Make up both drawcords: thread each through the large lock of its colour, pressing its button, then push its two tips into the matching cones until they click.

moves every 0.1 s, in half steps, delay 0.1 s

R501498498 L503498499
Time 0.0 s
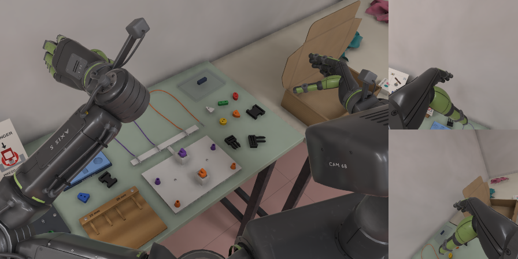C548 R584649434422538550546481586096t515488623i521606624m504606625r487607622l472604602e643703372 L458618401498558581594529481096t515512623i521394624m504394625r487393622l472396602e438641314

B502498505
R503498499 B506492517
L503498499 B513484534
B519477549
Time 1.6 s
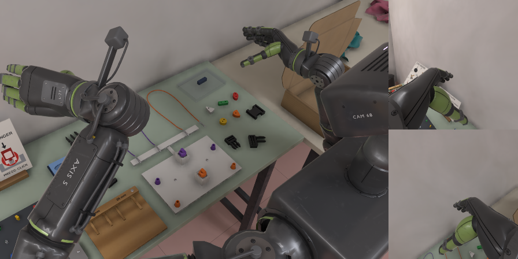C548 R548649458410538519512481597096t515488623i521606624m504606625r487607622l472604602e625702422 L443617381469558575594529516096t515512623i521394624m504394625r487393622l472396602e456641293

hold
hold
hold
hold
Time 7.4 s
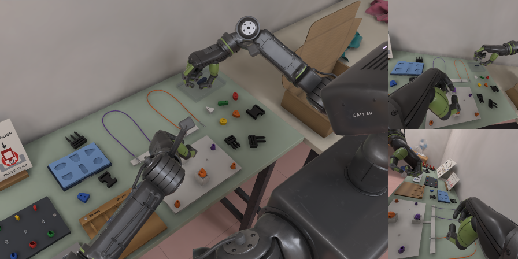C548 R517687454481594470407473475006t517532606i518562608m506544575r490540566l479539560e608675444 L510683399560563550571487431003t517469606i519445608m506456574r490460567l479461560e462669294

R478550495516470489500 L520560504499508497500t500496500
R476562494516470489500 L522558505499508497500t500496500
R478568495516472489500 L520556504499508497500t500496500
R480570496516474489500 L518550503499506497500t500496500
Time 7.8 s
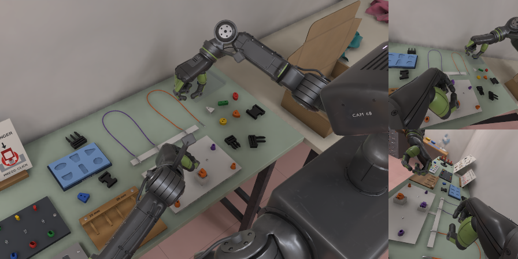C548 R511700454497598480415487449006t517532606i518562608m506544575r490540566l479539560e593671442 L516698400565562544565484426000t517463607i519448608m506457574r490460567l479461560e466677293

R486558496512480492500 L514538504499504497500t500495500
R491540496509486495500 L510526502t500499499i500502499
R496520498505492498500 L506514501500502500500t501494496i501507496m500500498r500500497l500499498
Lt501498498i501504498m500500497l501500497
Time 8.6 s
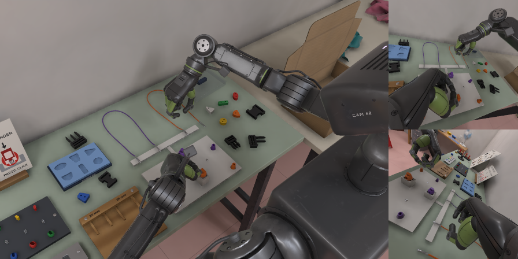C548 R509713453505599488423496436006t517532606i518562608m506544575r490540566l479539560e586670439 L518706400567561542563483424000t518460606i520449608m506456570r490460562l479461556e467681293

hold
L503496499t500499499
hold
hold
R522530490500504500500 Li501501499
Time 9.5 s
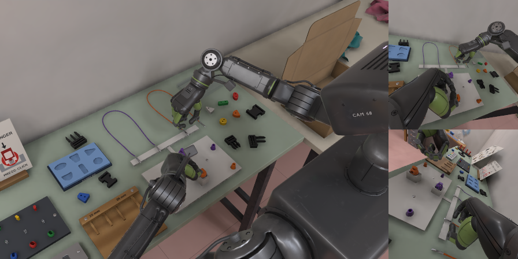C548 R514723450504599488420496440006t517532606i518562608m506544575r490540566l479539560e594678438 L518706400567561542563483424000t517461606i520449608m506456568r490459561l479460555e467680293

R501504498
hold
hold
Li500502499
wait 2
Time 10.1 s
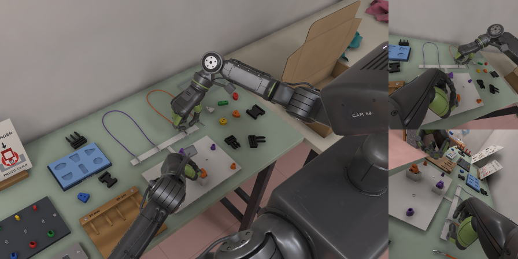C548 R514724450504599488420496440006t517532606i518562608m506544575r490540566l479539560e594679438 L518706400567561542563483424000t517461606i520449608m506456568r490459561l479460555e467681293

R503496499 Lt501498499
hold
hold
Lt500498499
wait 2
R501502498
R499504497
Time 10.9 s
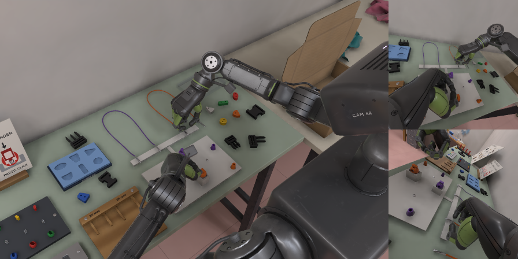C548 R514724450504599488420496440006t517532606i518562608m506544575r490540566l479539560e594679438 L518706400567561542563483424000t517461606i520449608m506456568r490459561l479460555e467681293

R499506497
R498506499
R498506499
R498504499
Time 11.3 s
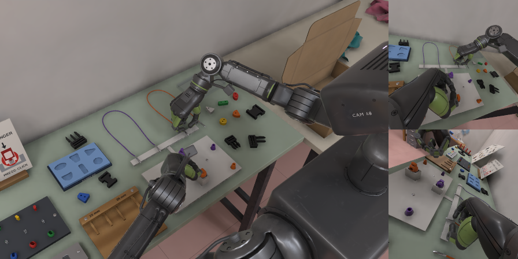C548 R513725450504599488420496440006t517532606i518562608m506544575r490540566l479539560e594679438 L518706400567561542563483424000t517461606i520449608m506456568r490459561l479460555e467681293

R498504499
R499504497
R499504497
R499504497
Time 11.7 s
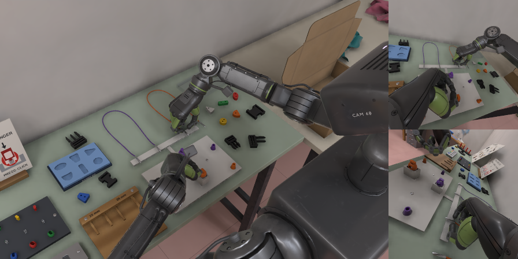C548 R512727450504599488420496440006t517532606i518562608m506544575r490540566l479539560e593679437 L518706400567561542563483424000t517461606i520449608m506456568r490459561l479460555e467681293

R498504499
R498506499
R498506499
R503498499
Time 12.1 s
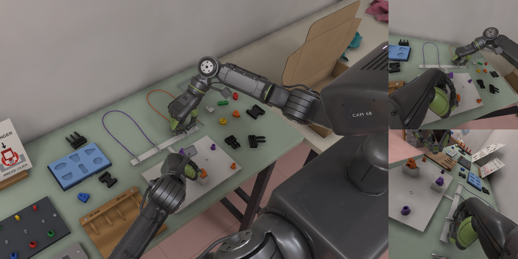C548 R512728450504599488420496440005t517532606i518562608m506544575r490540566l479539560e591679437 L518706400567561542563483424000t517461606i520449608m506456568r490459561l479460555e467680293

hold
hold
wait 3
R503498499t500505500i500495500
hold
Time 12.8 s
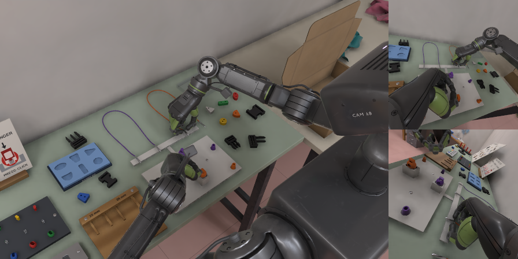C548 R512728450504599488420496440004t517533606i518561608m506543575r490540566l479539560e592679437 L518706400567561542563483424000t517461606i520449608m506456568r490459561l479460555e467681293

Ri500495500
Ri501495500
Ri501495499
R503500499t500501500i501495499
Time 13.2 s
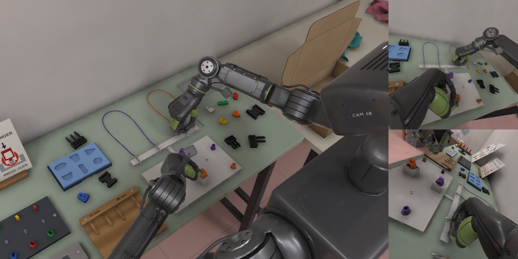C548 R512728450504599488420496440000t517537606i519555608m506543575r490540566l479539560e592679437 L518706400567561542563483424000t517461606i520449608m506456568r490459561l479460555e467681293

Rt500502500
R503500499t500502498i500497498m500500499l500500499
R503502499m500500498r500500499
Rt501503498i501496497m500500497r500501498l501500498
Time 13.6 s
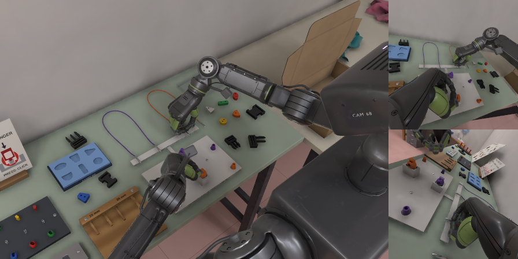C548 R512728450504599488420496440000t517538606i519553608m506543574r490540566l478539559e592679437 L518706400567561542563483424000t517461606i520449608m506456568r490459561l479460555e467681293

Rt501504499i501495498
Rt501505499m500500498r500501498l500501498
Rt501506498i501494497m500500498
R503500499 Li500501499
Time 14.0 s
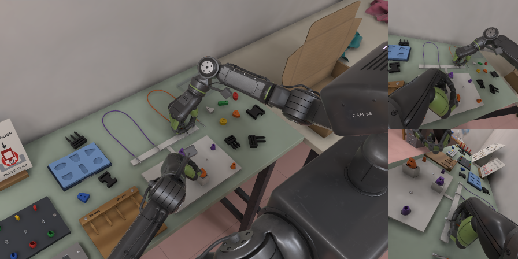C548 R512728450504599488420496440000t518538606i519552608m506544571r490541563l479540557e592680437 L518706400567561542563483424000t517461606i520449608m506456568r490459561l479460555e467681293

Rt501507497i501493496r500500499l501500499
hold
Rt501508496i502492495m500500499r500500499l500500499
hold
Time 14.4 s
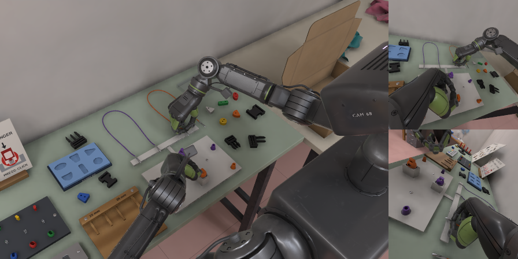C548 R512728450504599488420496440000t518538606i519552608m506544570r490541562l479540556e592679437 L518706400567561542563483424000t517461606i520449607m506456568r490459561l479460555e467681293

Rt501509495i502491494m500500499r500500499l500500499
hold
R503488499t501510495i501490494m500500499r500500499
R503462499t502511494i503489493l500500499 Li500502499
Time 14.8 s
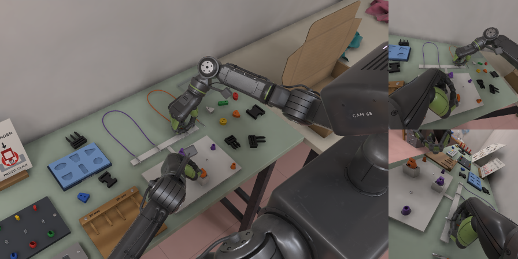C548 R512728450504599488420496440000t517538606i519552608m506544569r490541561l478540555e592679437 L518706400567561542563483424000t517461606i520449607m506456568r490459561l479460555e467681293

R504436495500504500500 L501500498
R509424484500512500500t501512494i502488492m500500499r500501499
R516436474501520503500t502512493i503488491 L503500497
R520464465499528502500 L503500497
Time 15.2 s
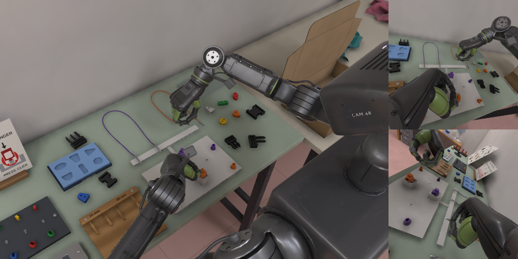C548 R513714447503599488415496447000t517539606i519552608m506544568r490542560l478540554e598679440 L518706400567561542563483424000t517461606i519449607m506456568r490459561l479460555e467681293

R521486461499532502500t502513492i503486490m500501499r500500499l501501499 L503500499
R521492457498534504500
R523494458498534504500t502515491i503485489m500500499 L501500498
R526494461498536504500 L501500498
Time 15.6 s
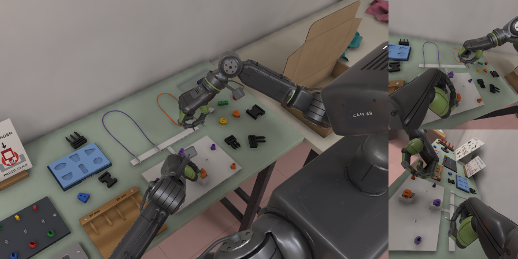C548 R517711439498599488406494467000t517539606i519552608m506544567r490542559l479541554e608684439 L518707400567561542563483424000t517461606i519449607m506456568r490459561l479460555e468681293

R529494464498536504500 L501502498
R533496464498534504500t503516490i503484488m500500499r499501499l500500499
R537498466498534504500 L503500499
R540500469498534504500t503517489i503483487r500501499 L501500498
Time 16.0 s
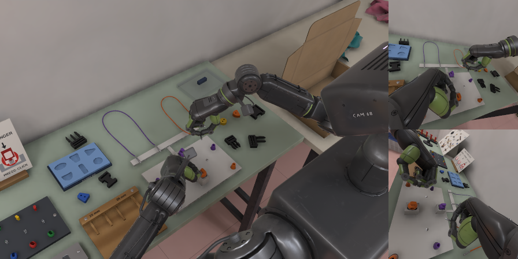C548 R524710430491599489400491497000t517539606i519552608m506544566r490542558l478541553e623690435 L518707400567561542563483424000t517461606i519449607m506456568r490459561l479460555e468681292

R541500470499534502500
R540500469499534502500t503518488i504482486m500501499r500500499 L501500498
R540500469499534502500
R540500467498534504500t503519488i504481485m500500499l500501499 L502500496
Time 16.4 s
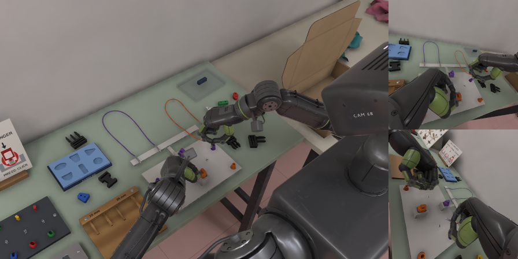C548 R532711425487599491403489520000t517539606i519552608m506545565r490542558l479541553e630693432 L518708399567561542563483424000t517461606i519449607m506456568r490459561l479460555e468681292

R540502467498536504500t504520487i505481484m500500499r500500499
R537504466499534502500 L501500498
R535504461499534502500t504521486i505480483m500500499r500501499
R534508458499534502500 L501502498
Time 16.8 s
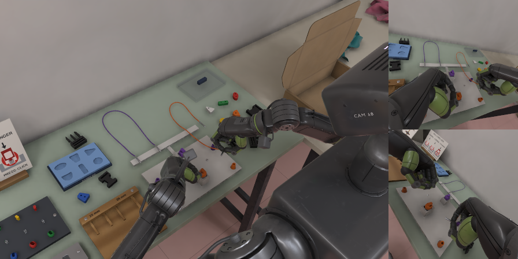C548 R541711416482598494413487548000t517539606i519552608m507545564r490543557l478542552e638700423 L518708399567561542563483424000t517461606i519449607m506456568r490459561l479460555e468681292

R525512463501534503500
R512516472500534504500
R492520488499534502500 L501500498
R467528505499530502500e453528469
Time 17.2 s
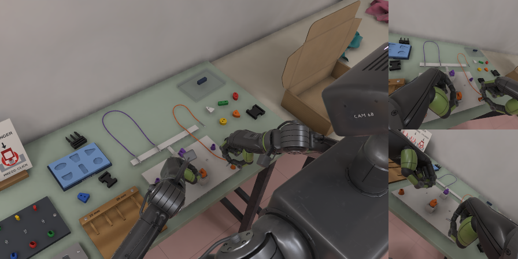C548 R543715411479598499429485569000t517539606i519552608m507545563r490543557l478542552e636708412 L518708399567561542563483424000t517461606i519449607m506456568r490459561l479460555e468681291

R453528512501522503500e450520479 L501500498
R458520506502512501500e456514485
R473510497e471506492
R488502497
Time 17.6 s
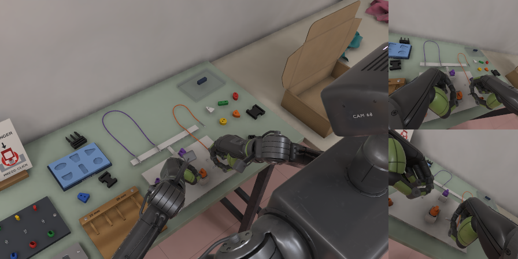C548 R535720412479598502437485576000t517539606i519552608m507545563r490543557l478542552e628711408 L518709399567561542563483424000t517461606i519449607m506457568r490459561l479460555e468681291

hold
L502500501
hold
R497500497 L515508511
R487500490500502500500 L540526533i500501499
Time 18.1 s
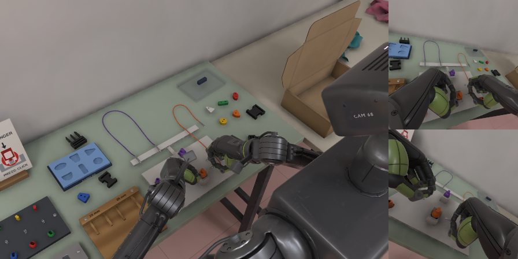C548 R534720412479598502437485576000t517539606i519552608m507545563r490543557l478542552e627711408 L518709399567561542563483424000t517461606i519449607m506456568r490459561l479460555e468681291

R483500488 L549530539
R490500493 L529516524
hold
hold
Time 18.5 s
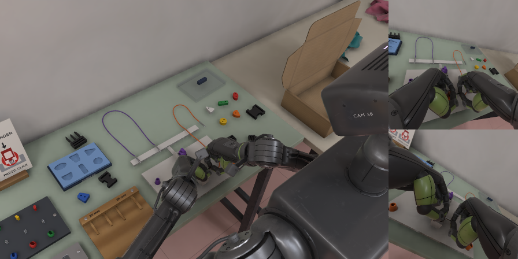C548 R531720410479598502437485577000t517539606i519552608m507545563r490543557l478542552e623712407 L525714405568561542562483424000t517461606i519449607m506456568r490459561l479460555e473690299

hold
hold
hold
L503500499
L503502499
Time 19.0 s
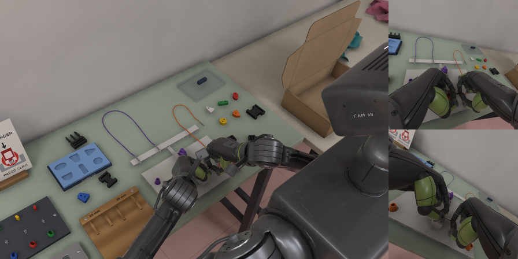C548 R531720410479598502437485576000t517539606i519552608m507545563r490543557l478542552e623712407 L525714405567561542562483424000t517461606i519449607m506456568r490459561l479460555e473690299

L502502501
L500502500
L500504500
L501504498
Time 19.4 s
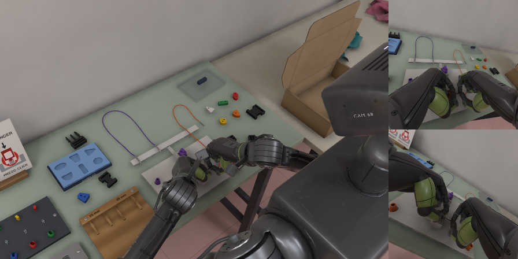C548 R531720410479598502437485576000t517539606i519552608m507545563r490543557l478542552e623712407 L525715405567561542562483424000t517461606i519449607m506456568r490459561l479460555e473690299

L503496499t501495497i501505497
L503496499t502486492i503513492
Lt504479486i505519486m500499498r500499498l500499498
Lt504478485i505519485m500500497r500500497
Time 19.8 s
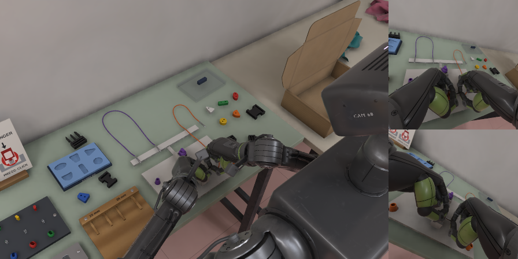C548 R531720410479598502437485576000t517539606i519552608m507545563r490543557l478542552e623712407 L525715405567561542562483424000t518460606i519450607m506456568r490459560l479460555e473690299

Ri505480482r500500499l500500499 Lm500500497r500499497l500499498
Lt504478484m500500497r500499498l500499498
Lt503480485i504517486m500500497r500499497l500499498
Lt503484489i504514489m500500497l500499498
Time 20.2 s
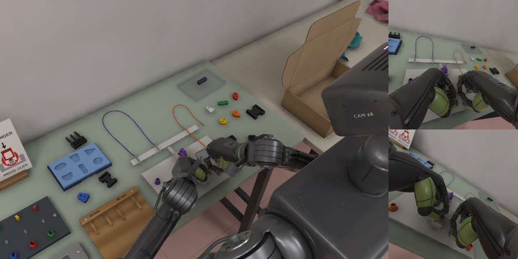C548 R531720410479598502437485576000t517539606i519552608m507545563r490543556l478542551e623712407 L525715405567561542562483424000t517459606i519450607m506456564r490458557l478458552e473690299

L500500500t502489492i503510493m500499497r500499498l500499498
Lt501494495i502505496m500499497r499499498l500499498
Lt500499498i501500499m500499497r499499498
L503500499t500501499i500499500m500499501r500499500l500501500
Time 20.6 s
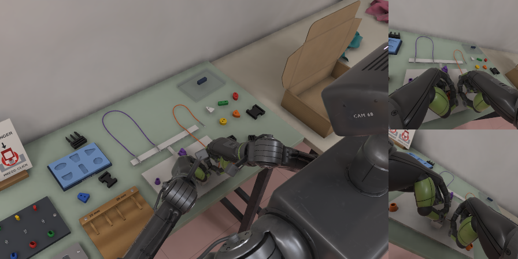C548 R531720410479598502437485576000t517539606i519552608m507545563r490543556l478542551e623712407 L525715405567561542562483424000t518460605i522450606m507455560r490457555l478457550e473690299

Li498498501m500500504r500501503l501502502
Lm500501506r500501504l501502504
Lt500498499i500502499m500501505r500501504l501501504
Lt501489494i501510493m500501504r500501503l501501503
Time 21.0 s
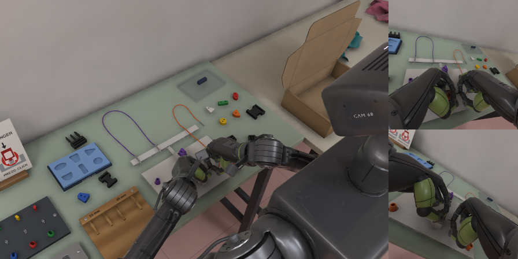C548 R531720410479598502437485576000t517539606i519552608m507545563r490543556l478542551e623712407 L525715405567561542562483424000t518461605i520448607m507456565r490458558l478459553e473690299

Lt502485492i502513491m500500501r500500499l501500500
Lt502488494i502511493m500499498l500499498
Lt502489495i502510494m500500497r500499497
L501502498t502487493i503512492m500500497l500499498
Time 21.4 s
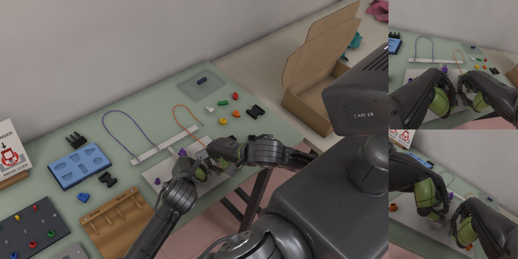C548 R531720410479598502437485576000t517539606i519552608m507545563r490543556l478542551e623712407 L525715405567561542562483424000t517460605i519449607m507455565r490458557l478459552e473690299

L501504498t503484491i504515490m500500498
L501506498t503482489i504517488m500499499
Lt504481487i504518486
Lt504479485i505519484
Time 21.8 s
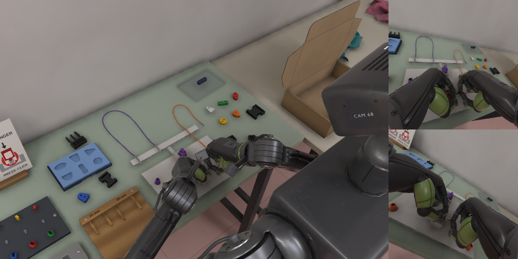C548 R531720410479598502437485576000t517539606i519552608m507545563r490543556l478542551e623712407 L525715405567561542562483424000t517459605i519450607m507455563r490457556l478458551e473690299

hold
Rt504520487
R501498498t504516491i504483486m500501499
R497498497t503511494i503487489
R495498496t503509496i503489492
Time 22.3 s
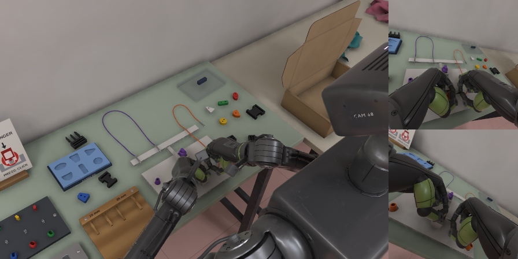C548 R531720410479598502437485576000t517539606i519552608m507545563r490543556l478542551e623712407 L525715405567561542562483424000t517459605i519450607m507455563r490457556l478458551e473690299

R497498497t502507497i502491493
R499498497t502506498i502492494
R499498497t502505498i502493494
R499498497t502504499i502493495
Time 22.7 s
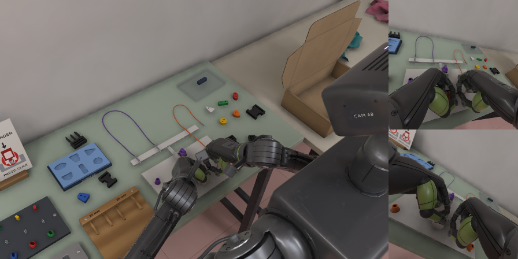C548 R530720409479598502437485576000t517538606i519552608m507546562r490543556l478542551e622712406 L525715405567561542562483424000t517459605i519450607m507455563r490457556l478458551e473690299

R499496497i501494495
Rt501504499i500494495
R500496500
R498498499i501494496
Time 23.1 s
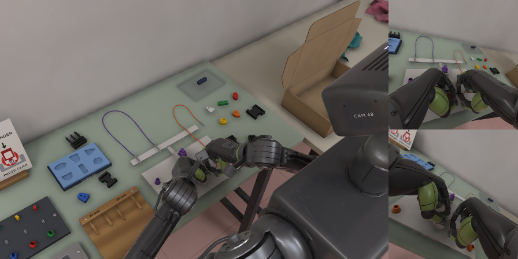C548 R530720409479598502437485576000t518537607i519552608m507546562r490543556l478542551e621712406 L525715405567561542562483424000t517459605i519450607m507455563r490457556l478458551e473690299

R497498497t500504498
R497498497i501495496
R495498496
R502498501 L500498500
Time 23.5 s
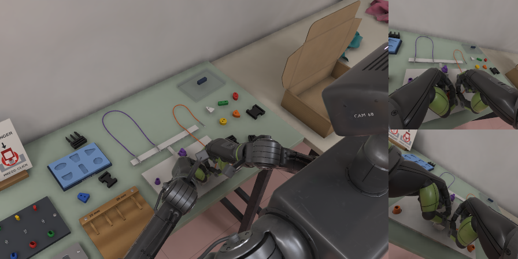C548 R529719409479598502437485576000t517537607i519552608m507546562r490543556l478542551e620713406 L525715405567561542562483424000t517459605i519450607m507455563r490457556l478458551e473690299

Rt502504499
hold
hold
hold
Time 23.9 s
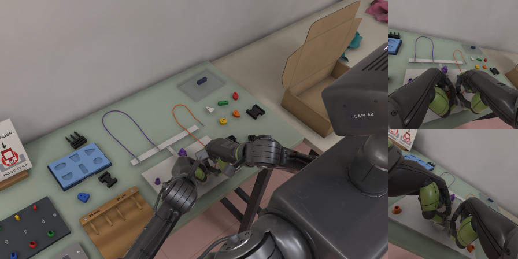C548 R530719409479598502437485576000t518537607i519552608m507546562r490543556l478542551e621712406 L525715405567561542562483424000t517459605i519450607m507455563r490457556l478458551e473690299

hold
L501504498
R502496501 L501506498
hold
hold
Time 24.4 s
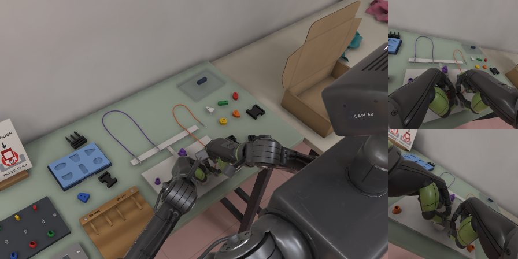C548 R530719409479598502437485576000t518537607i519552608m507546562r490543556l478542551e621712406 L525715405567561542562483424000t517459605i519450607m507455563r490457556l478458551e473690299

hold
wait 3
R500500500
hold
R500498500
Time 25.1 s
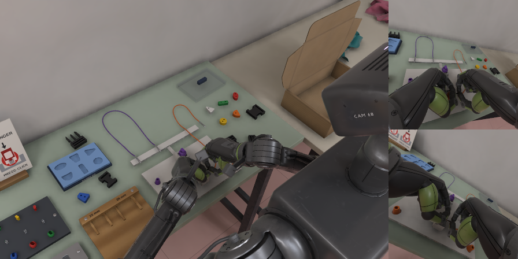C548 R530719409479598502437485576000t518537607i519552608m507546562r490543556l478542551e621712406 L525715405567561542562483424000t517459605i519450607m507455563r490457556l478458551e473690299

hold
hold
hold
R499498497t499504498
R495500496
